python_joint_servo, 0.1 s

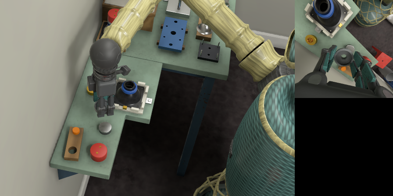R joints 112 32 88 109 111 93 -128, 634 -3 108, 1 1 -100, -44 90 0, 51. Torso joints 429. Camera 440 853 1273, 4 -62 -79, -98 -18 9
arm.servo_j([1.961, 0.556, 1.537, 1.909, 1.934, 1.615, -2.241])
arm.gripper.move(0.051)
torso.move(0.429)

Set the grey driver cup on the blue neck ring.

arm.servo_j([1.962, 0.646, 1.577, 1.978, 1.946, 1.665, -2.394])
arm.gripper.move(0.042)
